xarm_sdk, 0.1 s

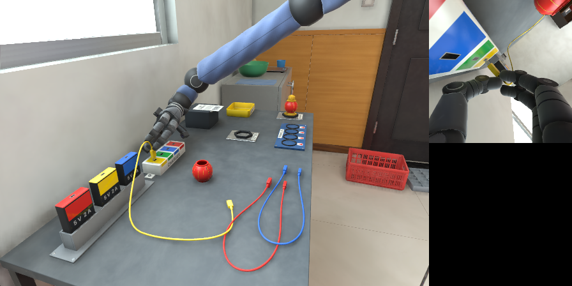R 865 -157 85, -5 97 -22, -73 12 68, 0, tips 0 -8 159, 15 7 161, -15 11 159. Base. Camera 456 441 397, 31 -86 -40, -95 -32 -3
arm.set_servo_cartesian([865.4, -157.4, 84.8, 108.4, 44.6, -163.7])
arm.set_gripper_position(0)
arm.move_thumb(0.0, -8.1, 158.8)
arm.move_index(15.2, 7.4, 161.1)
arm.move_middle(-15.2, 10.5, 158.7)
base.move(0.0, 0.0, 0.0)

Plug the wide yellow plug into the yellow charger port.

arm.set_servo_cartesian([865.2, -158.0, 81.1, 108.9, 44.6, -163.3])
arm.move_thumb(0.0, -5.7, 157.3)
arm.move_index(15.2, 3.2, 159.1)
arm.move_middle(-15.2, 10.7, 158.9)
base.move(-0.1, 0.0, 0.0)
